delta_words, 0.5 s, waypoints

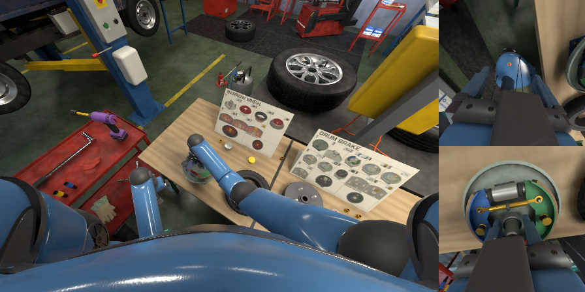R -106 813 391, 0 100 0, 84 0 -54, 47. L -292 786 219, 1 100 1, 88 -1 47, 94. Base. Camera 892, 0 85 53, 100 0 0

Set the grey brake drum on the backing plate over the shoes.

R right 9 up 68 ccw 1 L right 0 B500500500
